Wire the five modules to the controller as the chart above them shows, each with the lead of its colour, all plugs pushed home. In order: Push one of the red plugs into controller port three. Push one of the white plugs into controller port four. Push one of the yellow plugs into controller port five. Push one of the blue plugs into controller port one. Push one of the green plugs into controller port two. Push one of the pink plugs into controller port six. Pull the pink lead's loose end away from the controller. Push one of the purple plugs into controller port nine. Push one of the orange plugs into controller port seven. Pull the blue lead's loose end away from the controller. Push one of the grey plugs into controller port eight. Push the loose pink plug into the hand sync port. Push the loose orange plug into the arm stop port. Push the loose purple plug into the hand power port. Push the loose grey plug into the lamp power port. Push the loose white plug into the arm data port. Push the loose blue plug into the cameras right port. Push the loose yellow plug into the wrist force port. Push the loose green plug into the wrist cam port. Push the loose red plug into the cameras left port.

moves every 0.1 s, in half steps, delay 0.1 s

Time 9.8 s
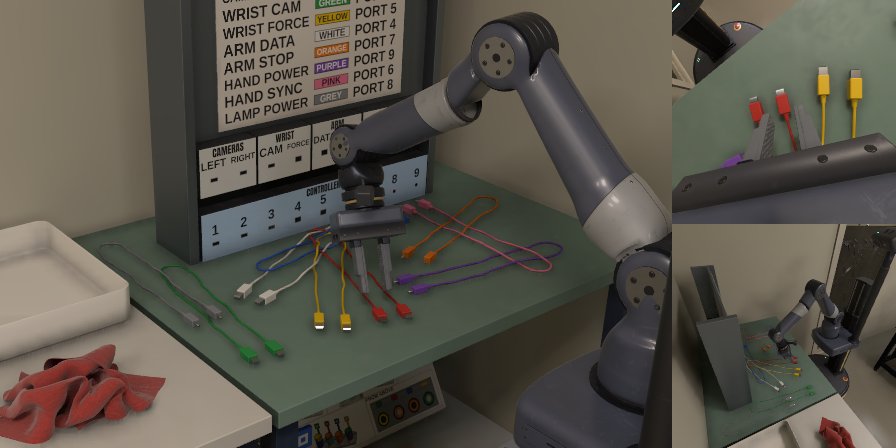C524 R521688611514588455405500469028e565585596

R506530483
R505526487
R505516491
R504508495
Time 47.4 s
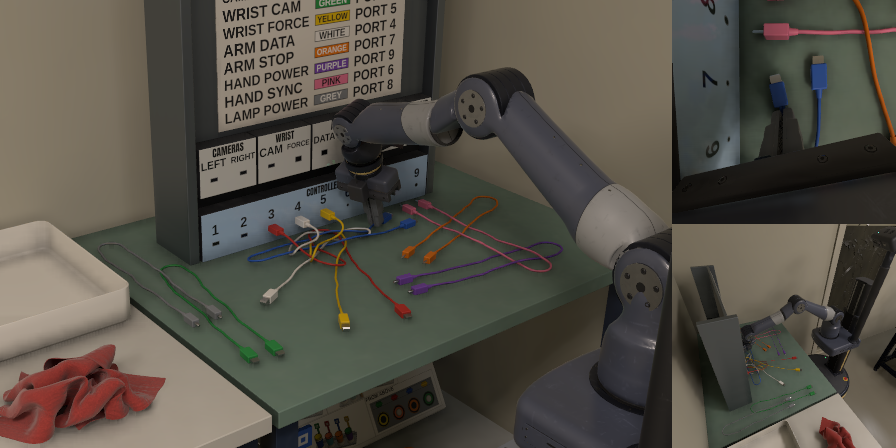C524 R524695698519594529584500445002e563610620

R501500498500500500510
hold
R502496501
hold
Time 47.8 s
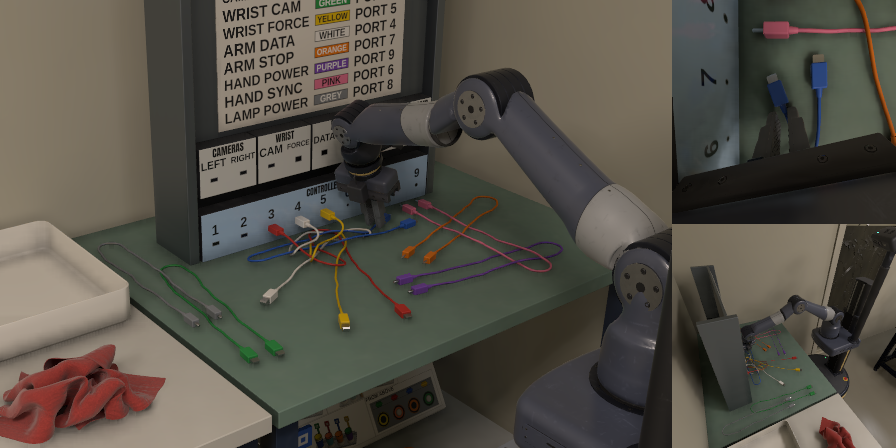C524 R524695698519594528584500445012e563611620

hold
hold
R497466490502498501500
R495436483503490499516
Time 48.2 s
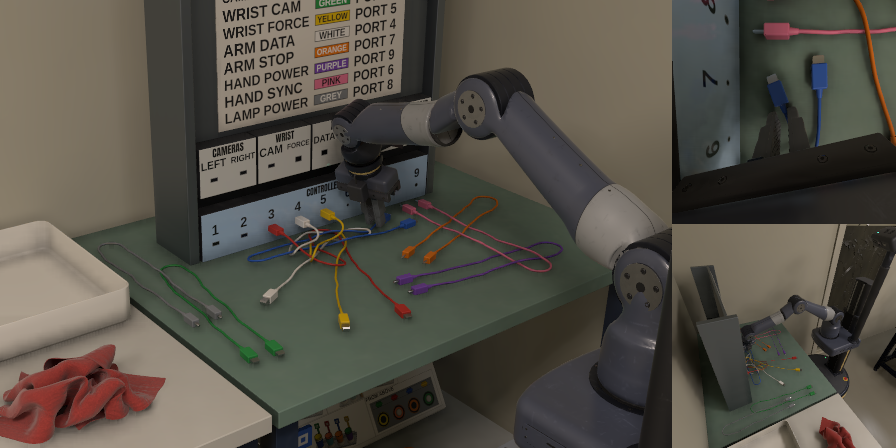C524 R524695698519594528584500445012e563611620

R507444492508468496500
R521474505513450494500
R519494511512458496500
R509504510508472496500
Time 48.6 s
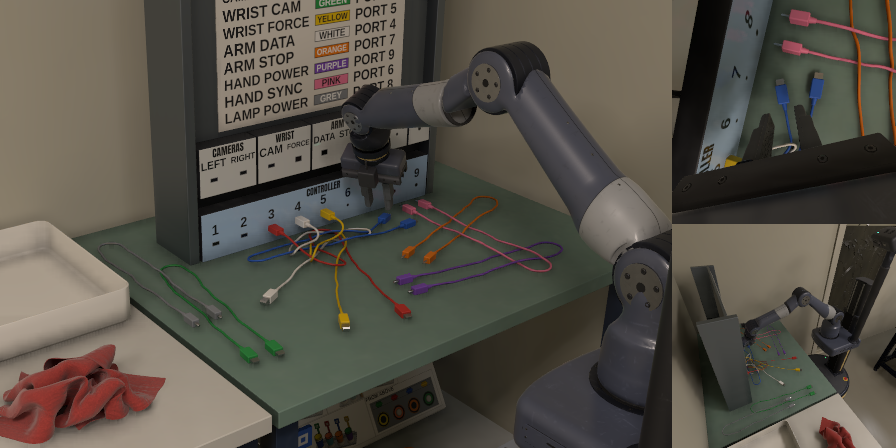C524 R526685697513591539595500468028e566599615

R502506505
R502502501502496501500
hold
hold
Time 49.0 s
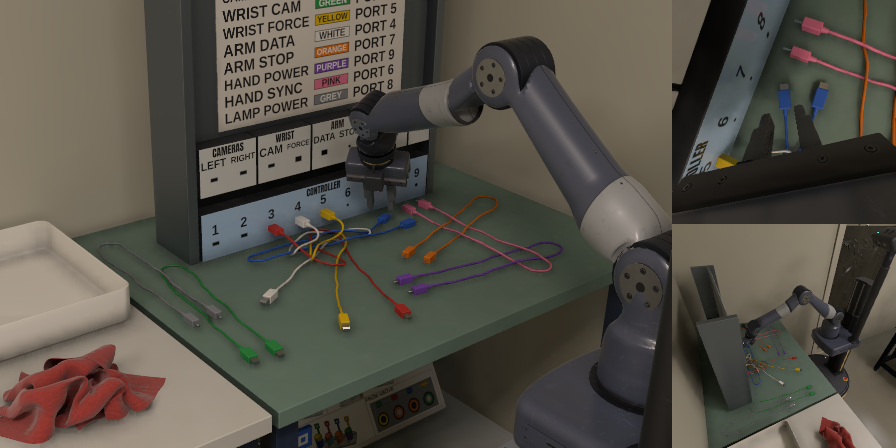C524 R526686698510590543597500477028e568597614

R504506506498502499505
R509512511
R510518514497502501500
R507520511
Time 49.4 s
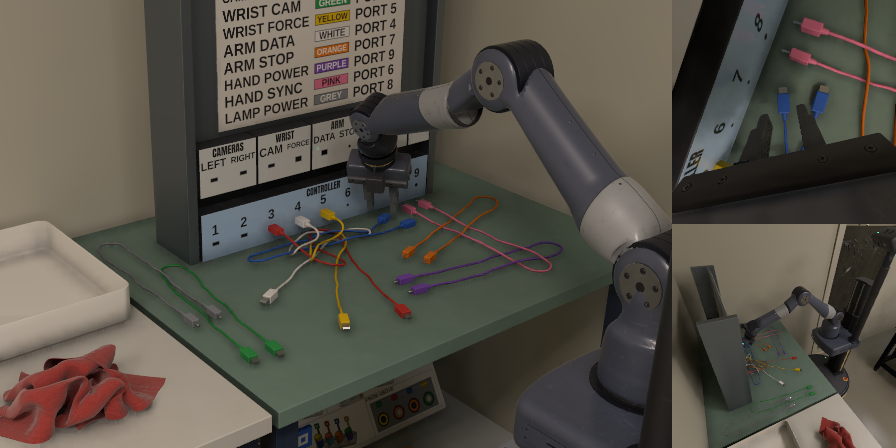C524 R527688700511590542597500476033e568599615

R505524510
R505524510
R505518510
R504514508
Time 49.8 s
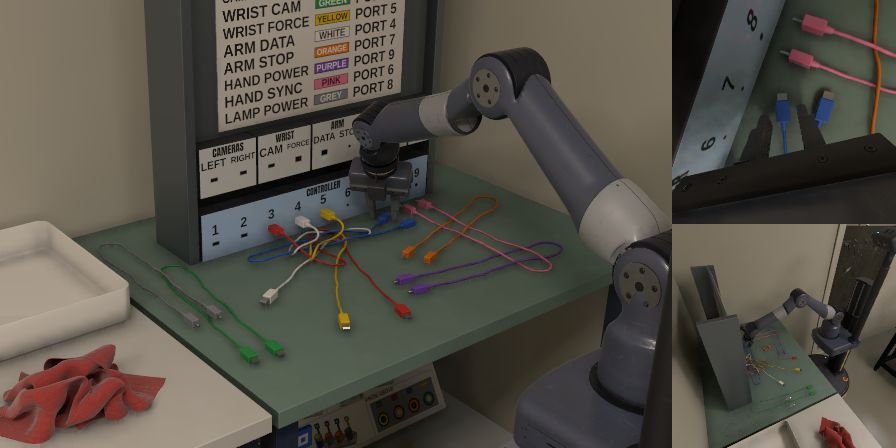C524 R528693703511591541597500476033e568602618

hold
hold
R501498498500500500467
hold
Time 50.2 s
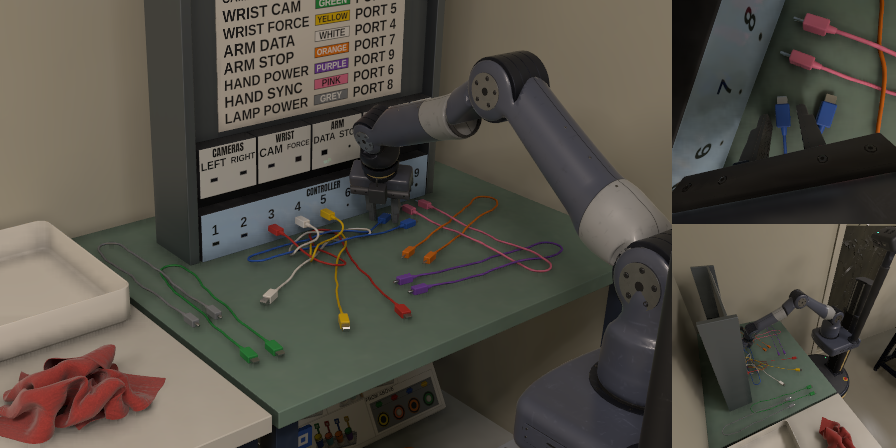C524 R528695703510590541597500476033e567604619

hold
hold
hold
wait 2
R501492498
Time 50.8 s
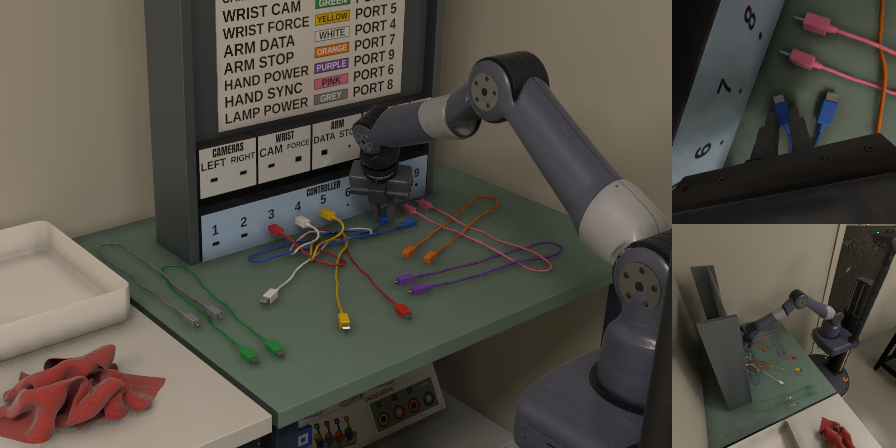C524 R528695703511591541597500476016e567604619

R501484498
R500470494
R500460494
R501460492
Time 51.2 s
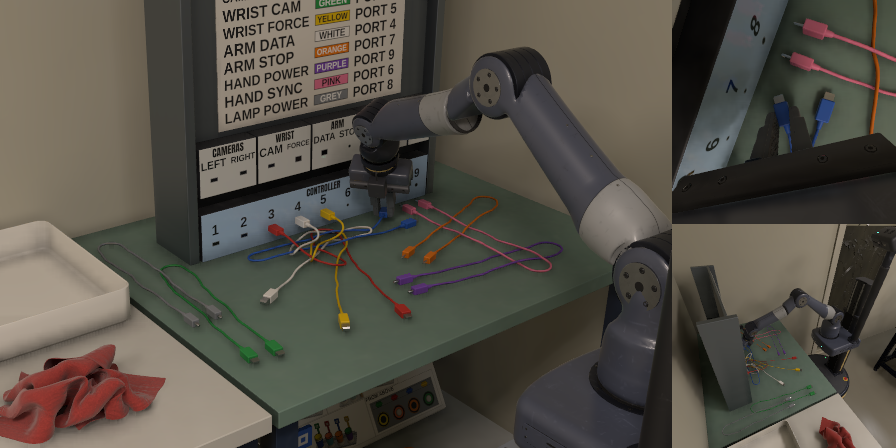C524 R528690703510590541597500476016e568602618

R500466494
R499480496
R501492498
hold
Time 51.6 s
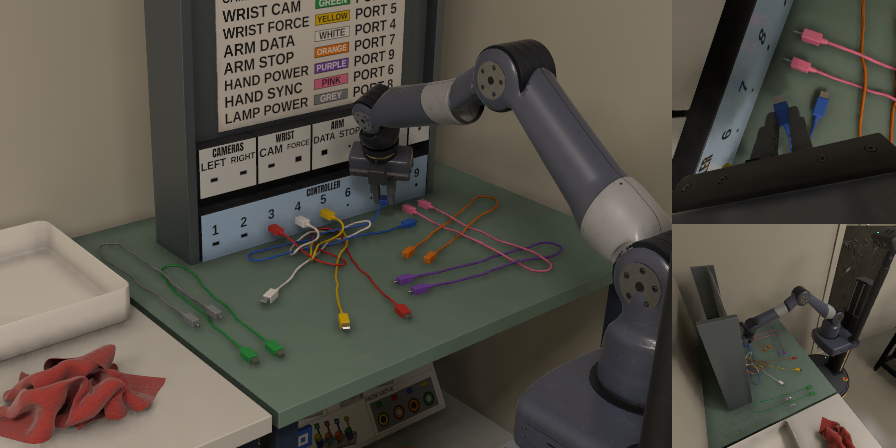C524 R527685702511591541597500476016e569599616

hold
R471492469502490501500
R439484437502478501500
R425480423500474500500
R428482426498474499500
